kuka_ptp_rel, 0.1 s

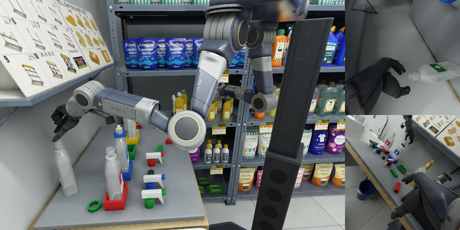R joints 26 -11 0 98 57 -90 -94, 340 -136 145, 14 32 -94, 38 86 35, 96, tips 14 -9 124, 24 102 126, 6 102 125, -10 40 66, -21 39 60. L joints 83 41 -63 82 48 -47 -72, 536 533 269, 39 58 -71, -83 56 0, 43, tips 15 -18 125, 24 -76 125, 7 -76 125, -10 -40 66, -22 -39 60. Torso joints 827. Base. Camera -134 768 563, 55 -75 -36, -81 -59 -1

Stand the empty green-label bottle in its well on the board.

L: PTP_REL {A1 -0.08, A2 0.03, A3 0.01, A4 -0.06, A5 -0.01, A6 0.03, A7 0.04}
L: GRIP(42.3)
